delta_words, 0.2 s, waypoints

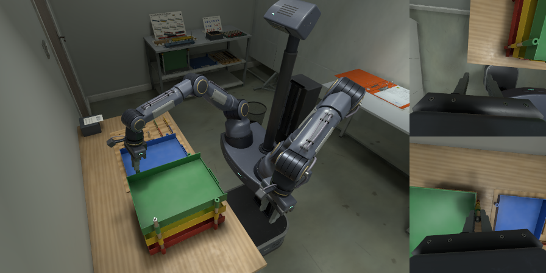R -288 725 657, -14 99 -10, -59 0 81, 13. L 214 697 420, -13 99 -7, -44 0 90, 40. Base. Camera 977, 0 65 76, 100 0 0

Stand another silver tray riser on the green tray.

R down 6 close 13 L right 0 B500500500
